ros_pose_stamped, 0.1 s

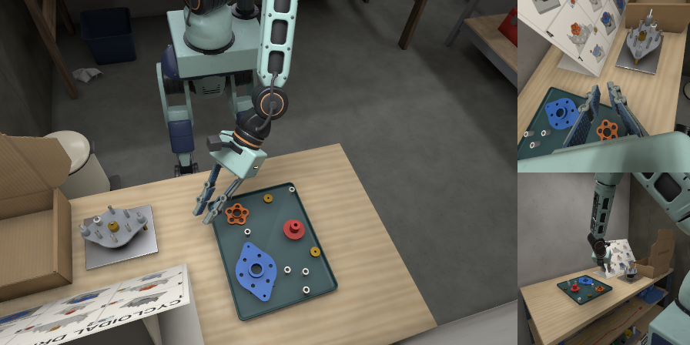R 553 -112 112, 38 -56 -74, -83 -56 0, 20. Base. Camera 905 -142 806, -51 21 -83, 27 96 8
pose: {position: {x: 0.5532, y: -0.1121, z: 0.1124}, orientation: {x: 0.822, y: -0.439, z: 0.322, w: 0.170}}
gripper: {position: 0.0198}
base: {forward: 0.0000, left: 0.0000, turn_left: 0.000}

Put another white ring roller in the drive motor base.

pose: {position: {x: 0.5650, y: -0.0621, z: 0.1004}, orientation: {x: 0.838, y: -0.406, z: 0.328, w: 0.157}}
